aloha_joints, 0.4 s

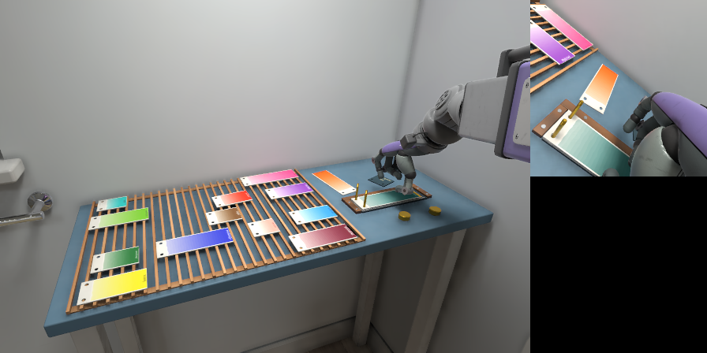R joints 30 75 111 27 -46 -43, 659 -260 43, 0 3 -100, 100 1 0, 25, tips 16 17 106, 16 79 105, 7 36 86, -9 31 78, -18 32 70. Torso joints 692. Base. Camera 142 208 396, 84 -29 -45, -33 -95 -1
[0.517, 1.316, 0.111, 0.467, -0.806, -0.755, 0.27, 0.016, 0.017, 0.106, 0.016, 0.079, 0.105, 0.007, 0.036, 0.086, -0.009, 0.031, 0.078, -0.018, 0.032, 0.070, 0.692, 0.000, 0.000, 0.000]

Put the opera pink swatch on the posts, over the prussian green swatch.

[0.517, 1.359, 0.105, 0.451, -0.845, -0.730, 0.27, 0.016, 0.016, 0.107, 0.016, 0.079, 0.105, 0.007, 0.036, 0.087, -0.009, 0.031, 0.078, -0.018, 0.033, 0.070, 0.692, 0.000, 0.000, 0.001]
